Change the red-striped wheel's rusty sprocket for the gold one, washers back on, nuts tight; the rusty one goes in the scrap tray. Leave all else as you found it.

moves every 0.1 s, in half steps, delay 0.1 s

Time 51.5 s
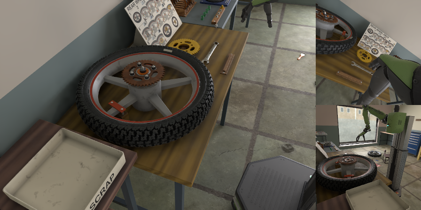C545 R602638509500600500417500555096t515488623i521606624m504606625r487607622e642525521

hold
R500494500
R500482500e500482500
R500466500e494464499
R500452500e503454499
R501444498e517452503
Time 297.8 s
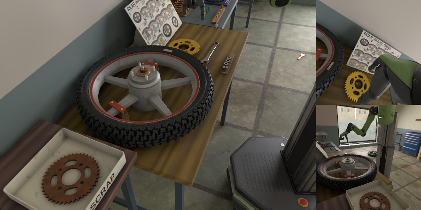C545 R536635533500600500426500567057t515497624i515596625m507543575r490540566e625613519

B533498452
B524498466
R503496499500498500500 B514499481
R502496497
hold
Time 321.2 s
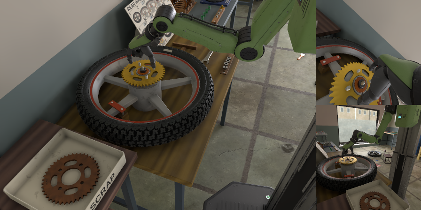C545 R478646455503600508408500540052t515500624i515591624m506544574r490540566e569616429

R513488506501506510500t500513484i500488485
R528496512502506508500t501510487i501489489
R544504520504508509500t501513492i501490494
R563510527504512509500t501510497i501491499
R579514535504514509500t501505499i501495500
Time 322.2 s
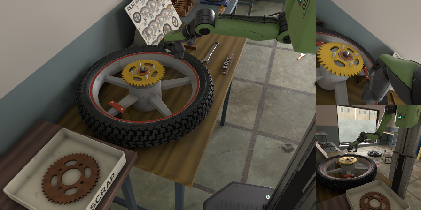C545 R511650470489598513419483556017t517524607i517567608m506544574r490541566e611608449

R593528548494508501500t500503500i500499500m499500500r500499500
R592530545494508499500t501505498i501495498m500500499r500500499
R591532547491508495500t500500501i499503501m500500501r500500501
R591534547490508494500t500499500
R591536547488506493500
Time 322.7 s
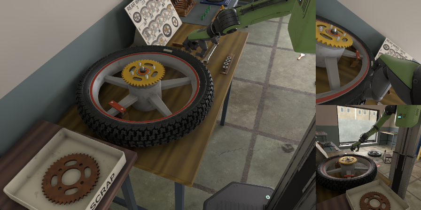C545 R534657481491599509422487562011t517529606i518565607m506544574r490540566e627590463

R588540547489504491500t500499500i500501500
R587544546489504491500r500500499
R586550544491506492500
R584554543493506493500
R582556542493504496500
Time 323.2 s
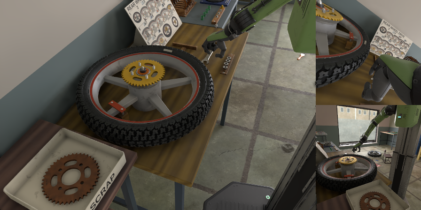C545 R557670493498600499425499566013t517527606i517567608m506544574r490540566e632573473

R578556537495502497500
R568554530498502499500
R555550525
R535540515501502503500
R514532504501502503500
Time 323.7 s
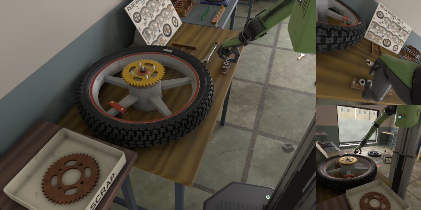C545 R576684501499600496426502567013t517527606i517567608m506544574r490540566e636578467

R501522498
R498510499502500501500
hold
hold
R498500499
R490506496505502496500
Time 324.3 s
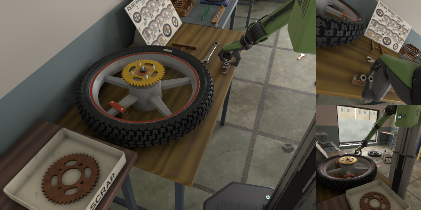C545 R576687502497600497426500568013t517527606i517567608m506544574r490540566e636583463

R484512495509502494500
R485516493509500494500
R490516496506500494500
R497514498505500496500
R498510499
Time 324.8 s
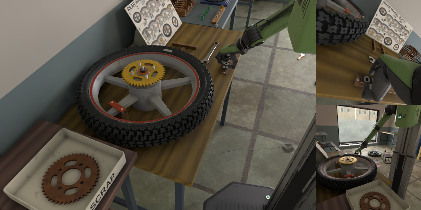C545 R574691501502600502427500568013t517527606i517567608m506544574r490540566e634589459

R498506499501500498500
R498500499
hold
hold
hold
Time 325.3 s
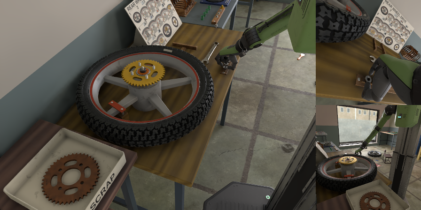C545 R573692501503600503427500568013t517527606i517567608m506544574r490540566e633589459

Rt500505500i500495500
R500500500
Ri500495500
Ri501495500
Rt500497500i500499500
Rt501500499i501498499m500500498r500500499
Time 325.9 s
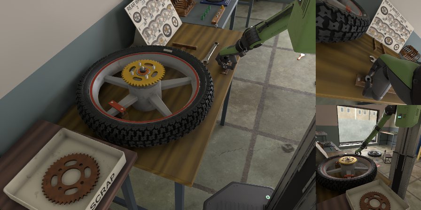C545 R573692501503600503427500568007t517530607i518561608m506544574r490540566e633589459

Rt501502498i501498498m500500497r500500497
Rt501504498i501496498m500500497
Rt500503499m500500497r500500497
Rm500500497r500500497
Rm500500497
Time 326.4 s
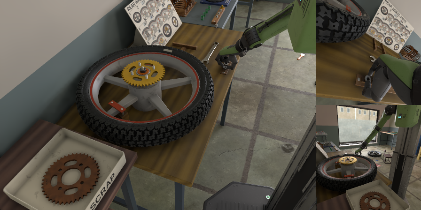C545 R573692501503600503427500568007t518531606i519562608m506544570r490540562e633589459

Ri500495498m500500497r500500497
hold
Rm500500497r500501498
hold
hold
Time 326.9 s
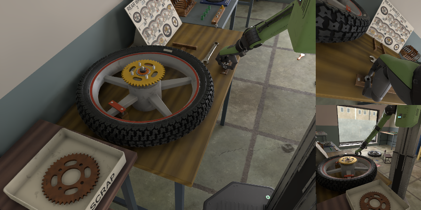C545 R573692501503600503427500568007t518531606i518562608m506544566r490541558e633589459

R500498500m500501499r500501499
R500494500499500502500
R500490500
R500488500499500502500
R500482500497500501500
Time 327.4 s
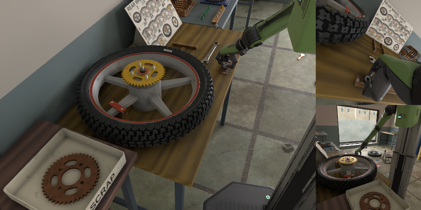C545 R573690501502600502427500568007t518531607i518561608m506545564r490542557e634588460

R500476500
R495466497497500501500
R486458492497500501500
R468448483497498501500
R449442473
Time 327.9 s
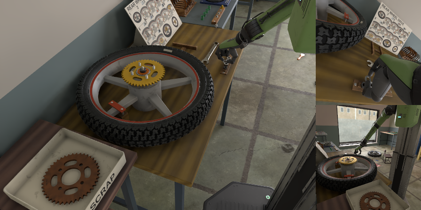C545 R571682500502600500427502568007t518531607i518561608m506545564r490542557e635580465

R435438465501498503500
R427438458501498506500
R422440454502498508500
R420444455504500509500
R416448453507498511500
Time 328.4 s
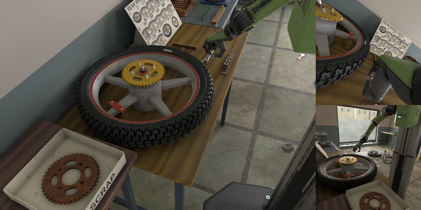C545 R553666490497600501426497567007t518531607i518561608m506545564r490542557e632573473

R413452451507498511500
R413458451508498510500
R410462452509498508500
R408464450507496507500
R406466451504496505500
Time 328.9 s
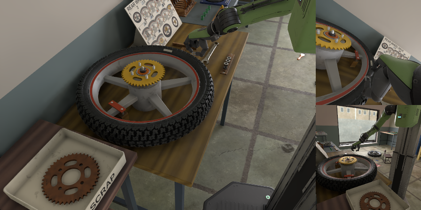C545 R529654477489599508425486565007t518531607i518561608m506545564r490542557e627590463

R406472454502496504500
R403474455499494502500
R405478456498494499500
R402480456495492497500
R401484458493490496500
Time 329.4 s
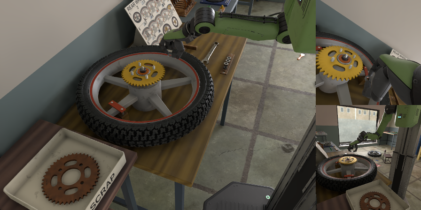C545 R501646464488599507422486561007t518531607i518561608m506545564r490542557e600614441

R401488458491490495500
R405494460491490495500
R411500466491490495500
R420506469493490493500
R431512474494492494500t499503498
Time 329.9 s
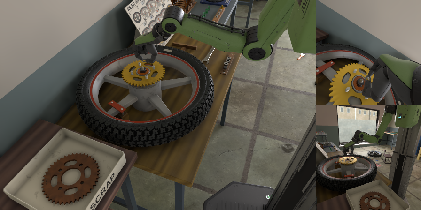C545 R479645455493600499417494555007t518531607i518561608m506545564r490542557e576617431

R448520482495494497500
R462526489495496497500
R480526495498496496500
R492524497
R498516499
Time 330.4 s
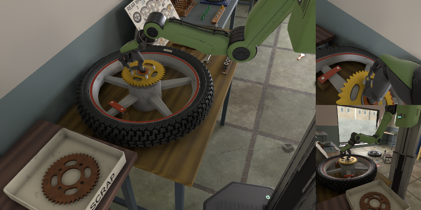C545 R468652451497600495414500550007t517531607i518561608m506545564r490542557e562614427

R500506500500500500500
hold
hold
R502504501
R502510501
R500510500
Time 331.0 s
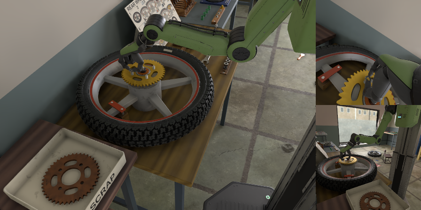C545 R468653451497600495414500550007t517531607i518561608m506545564r490542557e562614427

R500508500
R500508500
R500510500
R500508500
R500508500t500502498i501497499
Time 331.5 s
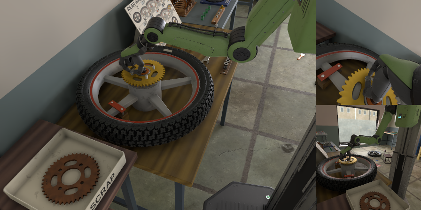C545 R468656452497600495414500550007t517531607i518561608m506545564r490542557e562615427

R500506500t500501500i500499500
R500504500t500499500i500501500
Rt500497500i500502499
Rt500496500i500504499
Rt500493500i499508500m500499504r500499504
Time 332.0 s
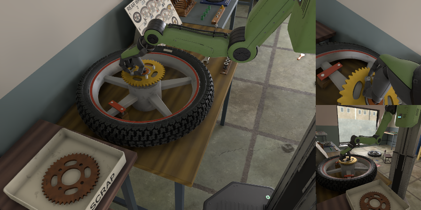C545 R468657452497600495414500550008t517530607i518562608m506545564r490542557e562615426

Rm500499507r500499505
Rm500499507r500499506
Rm500500505r500499505
Rm500500503
hold
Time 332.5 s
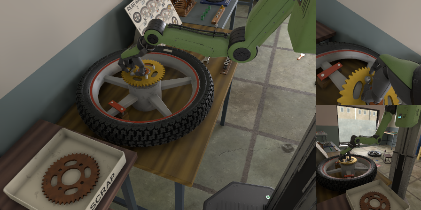C545 R468657452497600495414500550019t517523607i517570608m506543572r490541564e563615426

Rt500503500i500497500m500500501r500500501
R498490499497506505500t500503499i500497499r500501500
R501480498495512511500t500503500i500497500r500500501
R504472500491518518500t500501499i500498499r500500499
R510470504489522521500t500501500i500499500r500499500
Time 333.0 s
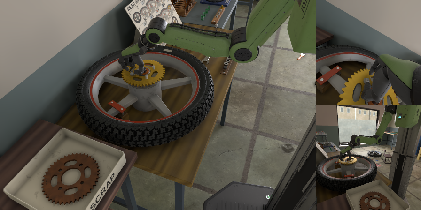C545 R468654452491599493417497555014t517526606i517567607m506543574r490541566e564615427

R523470512488524523500i500498500
R541474521490526524500i500500501r500500501
R563478532490526524500
R581484543492526524500i500501500
R592492550492524521500
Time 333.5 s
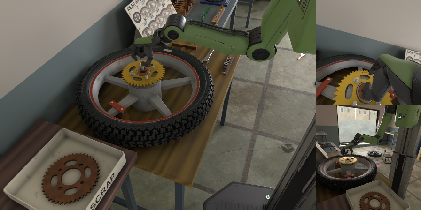C545 R477647457468594488433486573013t517527606i517566608m506543574r490540566e579618431

R594498553491522518500
R591504554491518515500
R592512557490516513500
R594518558489512507500
R594522558488510504500
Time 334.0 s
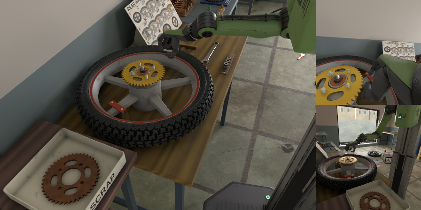C545 R505648472452587487450485585013t517527606i517567608m506543574r490540566e614605453

R593524559488506500500
R591528558488504497500
R589532557488502493500
R588536555488500488500
R588538552492496486500
